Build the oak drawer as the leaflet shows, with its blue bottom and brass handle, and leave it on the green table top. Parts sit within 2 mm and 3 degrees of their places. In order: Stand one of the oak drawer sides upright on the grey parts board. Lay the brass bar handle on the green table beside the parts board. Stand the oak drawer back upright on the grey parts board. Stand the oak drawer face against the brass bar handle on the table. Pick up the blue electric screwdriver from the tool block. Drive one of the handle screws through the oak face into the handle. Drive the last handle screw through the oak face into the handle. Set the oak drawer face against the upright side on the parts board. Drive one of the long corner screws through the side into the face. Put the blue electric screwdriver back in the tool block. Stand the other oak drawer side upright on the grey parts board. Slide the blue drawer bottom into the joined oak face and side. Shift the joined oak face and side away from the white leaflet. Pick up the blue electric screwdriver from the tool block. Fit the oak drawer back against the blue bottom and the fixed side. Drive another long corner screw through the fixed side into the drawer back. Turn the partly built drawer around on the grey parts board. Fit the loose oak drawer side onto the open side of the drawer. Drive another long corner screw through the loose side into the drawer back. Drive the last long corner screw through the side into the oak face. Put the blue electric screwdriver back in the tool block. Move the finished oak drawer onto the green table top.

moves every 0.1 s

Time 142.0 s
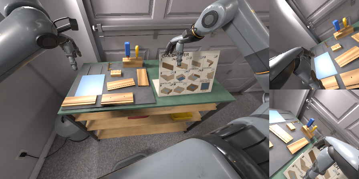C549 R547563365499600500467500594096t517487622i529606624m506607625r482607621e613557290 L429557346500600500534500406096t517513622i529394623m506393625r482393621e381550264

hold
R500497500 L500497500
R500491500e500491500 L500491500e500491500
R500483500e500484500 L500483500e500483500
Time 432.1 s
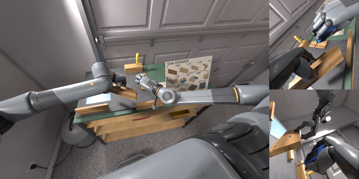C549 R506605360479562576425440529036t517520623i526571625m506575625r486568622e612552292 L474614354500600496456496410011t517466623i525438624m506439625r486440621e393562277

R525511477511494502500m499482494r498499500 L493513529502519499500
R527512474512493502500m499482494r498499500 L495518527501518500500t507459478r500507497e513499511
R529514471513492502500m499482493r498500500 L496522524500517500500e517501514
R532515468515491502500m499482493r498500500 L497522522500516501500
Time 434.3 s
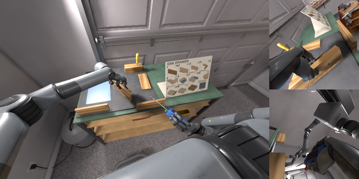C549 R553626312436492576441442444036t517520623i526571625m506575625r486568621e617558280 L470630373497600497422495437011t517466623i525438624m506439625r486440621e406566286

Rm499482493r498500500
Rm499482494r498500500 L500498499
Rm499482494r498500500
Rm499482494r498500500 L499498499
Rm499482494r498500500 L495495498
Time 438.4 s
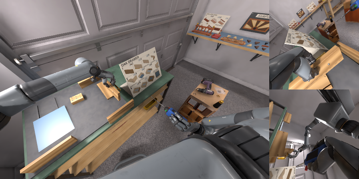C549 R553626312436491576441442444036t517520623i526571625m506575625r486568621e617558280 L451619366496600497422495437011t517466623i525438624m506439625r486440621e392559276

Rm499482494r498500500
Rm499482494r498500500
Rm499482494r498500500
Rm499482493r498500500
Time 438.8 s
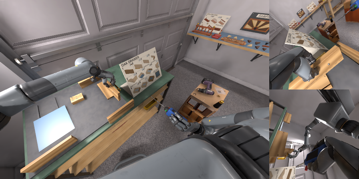C549 R553626312436491576441442444036t517520623i526571625m506575625r486568621e616558280 L451619366496600497422495437011t517466623i525438624m506439625r486440621e391559277

Rm499482493r498500500
Rm499482494r498500500
R499500499m499482494r498500500 L501499499
R496504498m499482494r498500500 L502500500
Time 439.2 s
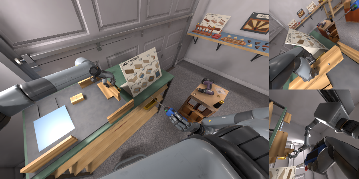C549 R553626312436491576441442444036t517520623i526571625m506575625r486568621e617558280 L451619366497600497422495437011t517466623i525438624m506439625r486440621e392559277

R490509497m499482494r498500500 L504503501
R483515496m499482494r498500500 L507505502
R478520495m499482493r498500500 L511508502
R473525494m499482493r498500500 L513509503
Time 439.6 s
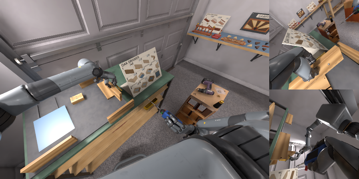C549 R547632311436491576441442444036t517520623i526571625m506575625r486568621e616566279 L454622367497600497422495437011t517466623i525438624m506439625r486440621e394561278

R471527494m499482494r498500500 L514510504
R471526495m499482494r498500500 L514511504
R474523497m499482494r498500500 L514511504
R477518499499499499500m499482494r498500500 L514511504
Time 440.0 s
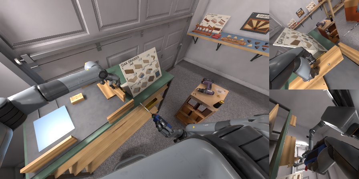C549 R536642309436490577441442444036t517520623i526571625m506575625r486568621e612579279 L459626369496600497422495438011t517466623i525438624m506439625r486440621e398563281

R480514500m499482494r498500500 L515511503
R485509502m499482493r498500500 L514511504
R490505502m499482493r498500500 L514510504
R495502501m499482494r498500500 L514510504
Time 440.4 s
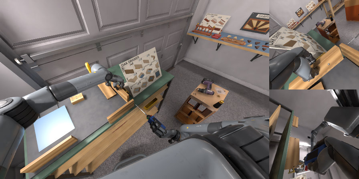C549 R528648310436491576441442444036t517520623i526571625m506575625r486568621e610585279 L466632371497600496422495438011t517466623i525438624m506439625r486440621e403567284

R497501500m499482494r498500500 L514510503
Rm499482494r498500500 L513509503
Rm499482494r498500500 L510507503
Rm499482494r498500500 L507504502
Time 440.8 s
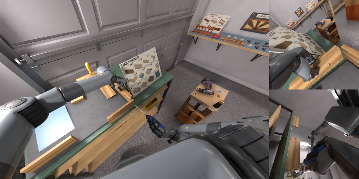C549 R527649310436492576441442444036t517520623i526571625m506575625r486568621e609586279 L471637373496600497422495437011t517466623i525438624m506439624r486440621e408569287

Rm499482493r498500500 L505502501
Rm499482493r498500500 L502500500
Rm499482494r498500500
Rm499482494r498500500
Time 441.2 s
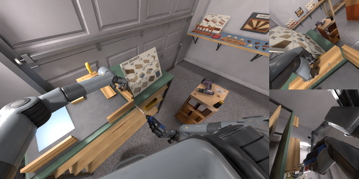C549 R527649310436492576441442444036t517520623i526571625m506575625r486568621e609586279 L473638373497600497422495437011t517466623i525438624m506439625r486440621e410570287

Rm499482494r498500500
Rm499482494r498500500
Rm499482493r498500501
Rm499482493r498500501
Rm499482494r498500500
Rm499482494r498500500
Rm499482494r498500500
Rm499482494r498500500 L501501498501500498500
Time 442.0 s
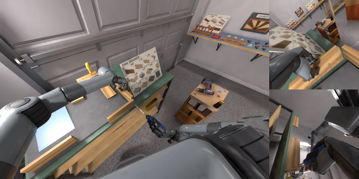C549 R527649310436492576441442444036t517520623i526571625m506575625r486568622e609586279 L473638373497600497422496437011t517466623i525438624m506439625r486440621e410570287

Rm499482494r498500500 L501503497501501497500
Rm499482493r498500500 L500504498501501497500
Rm499482493r498500500 L500504499e499500499
Rm499482494r498500500 L500504499
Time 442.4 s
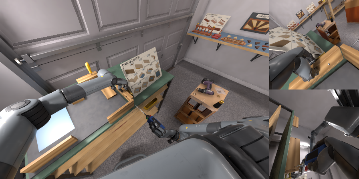C549 R528649310436492576441442444036t517520623i526571625m506575625r486568621e609586279 L473641373500600498421499438011t517466623i525438624m506439625r486440621e409571286

Rm499482494r498500500 L500504499
R500499499m499482494r498500500 L500505499
Rm499482494r498500500 L500504499
Rm499482494r498500500 L500499499
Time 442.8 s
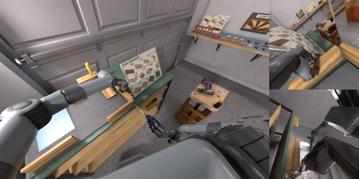C549 R527649310436492576441442444036t517520623i526571625m506575625r486568621e609586280 L473642373500600498422499438011t517466623i525438624m506439624r486440621e409572286

Rm499482494r498500500
Rm499482494r498500500 L500499500
Rm499482494r498500500
Rm499482493r498500500
Rm499482493r498500500
Rm499482494r498500500
Rm499482494r498500500 L500499498
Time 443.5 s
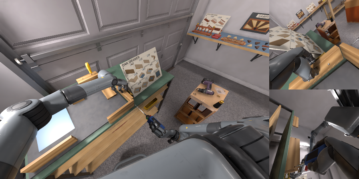C549 R527649310436492576441442444036t517520623i526571625m506575625r486568621e609586279 L473642373500600498421499438011t517466623i525438624m506439624r486440621e409572286

Rm499482494r498500500 L501499496501500499500
Rm499482494r498500500 L502499496
Rm499482494r498500500 L501499497
Rm499482494r498500500
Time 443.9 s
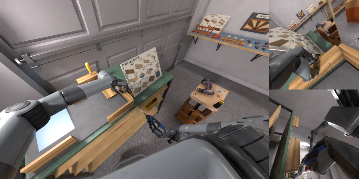C549 R527649310436492576441442444036t517520623i526571625m506575625r486568621e609586279 L474642372501600499422500438011t517466623i525438624m506439624r486440621e408572285

Rm499482494r498500500
Rm499482494r498500500
Rm499482494r498500500 L500499499
Rm499482494r498500500
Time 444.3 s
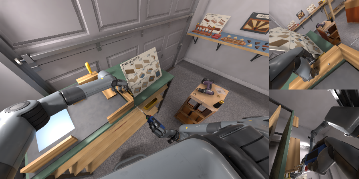C549 R527649310436492576441442444036t517520623i526571625m506575625r486568621e609586279 L474642371501600499422500438011t517466623i525438624m506439624r486440621e408572285

Rt505544483m499482494r498500500
Rm499482494r498500500
Rm499482493r498500500
Rm499482493r498500500
Rm499482493r498500500
Rm499482494r498500500 L499499498
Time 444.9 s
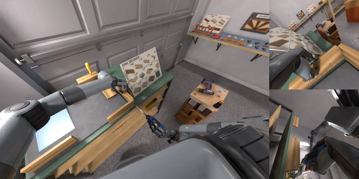C549 R527649310436492576441442444036t517520623i526571625m506575625r486568621e609586279 L474642371501600499422500438011t517466623i525438624m506439624r486440621e408572285

Rm499482494r498500500 L498499497
Rm499482494r498500500 L496499496500500501500t505459478r500506498
Rm499482493r498500500 L496499496
Rm499482493r498500500 L497499497
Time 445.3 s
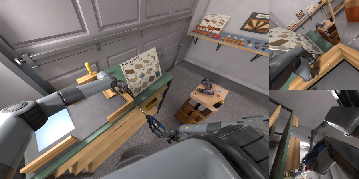C549 R527649310436492576441442444036t517520623i526571625m506575625r486568621e609586279 L472642370500600499421499438011t517466623i525438624m506439625r486440621e406572285

Rm499482493r498500500 L497499498499500500500
Rm499482494r498500500 L498499498
Rm499482494r498500500
Rm499482494r498500500
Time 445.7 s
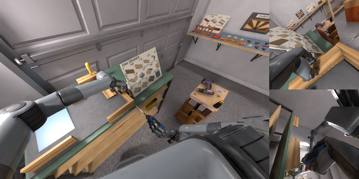C549 R527649310436492576441442444036t517520623i526571625m506575625r486568621e609586279 L472642370500600498421499438011t516466623i525438624m506439625r486440621e406572284

Rm499482493r498500500
Rm499482493r498500500
Rm499482493r498500500
Rm499482494r498500500 Lt506459478i498525488r500507497
Rm499482494r498500500
Rm499482494r498500500
Rm499482493r498500500
R497499502m499482493r498500500 L501499500
R493499506m499482493r498500500
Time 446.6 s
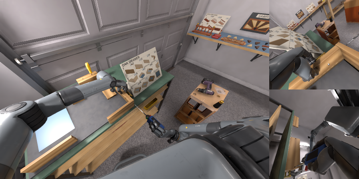C549 R527649310436492576441442444036t517520623i526571625m506575625r486568621e609586280 L472642370500600498421499438011t517467623i525438624m506439625r486440621e406572284

R492499506m499482494r498500500 L501499500
Rm499482494r498500500 L501499500
Rm499482494r498500500
Rm499482493r498500500
Rm499482493r498500500
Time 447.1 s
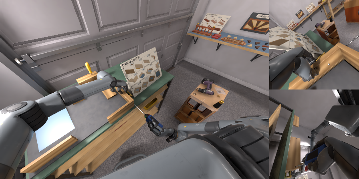C549 R525649312436492576441442444036t517520623i526571625m506575625r486568621e609586280 L472642370500600498421498438011t517467623i525438624m506439625r486440621e406572285

Rm499482494r498500500
R500500500m499482494r498500500
R498500502m499482494r498500500
R497499503m499482493r498500500
R496499504m499482493r498500500
